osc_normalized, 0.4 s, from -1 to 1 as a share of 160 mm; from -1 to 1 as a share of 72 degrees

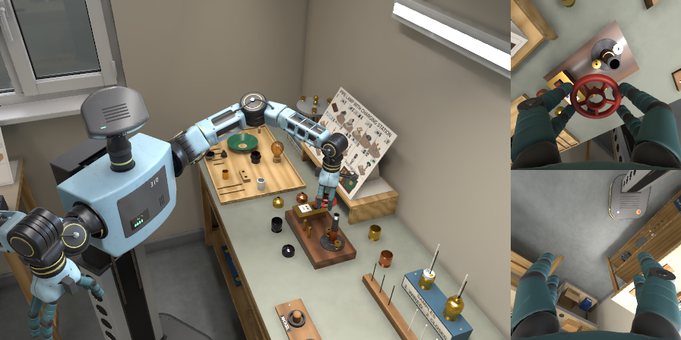R 272 -389 424, 0 0 -100, 0 100 0, 112, tips 19 -66 131, 19 66 131, -19 66 131, -19 -66 131. L 506 449 211, -2 0 -100, 24 -97 0, 61, tips 19 39 131, 19 -39 131, -19 -39 131, -19 39 131. Base. Camera 867 -658 1175, -40 69 -59, 86 51 0

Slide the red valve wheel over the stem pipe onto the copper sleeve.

[-0.001, -0.002, 0.000, 0.000, 0.000, 0.000, -1.00, 0.000, 0.000, 0.000, 0.000, 0.000, 0.000, 0.000, 0.000, 0.000, 0.000, 0.000, 0.000, 0.157, -0.074, -0.063, 0.000, 0.000, 0.000, 0.17, 0.000, 0.000, 0.000, 0.000, 0.000, 0.000, 0.000, -0.006, 0.000, 0.000, 0.000, 0.000, 0.000, 0.000, 0.000]
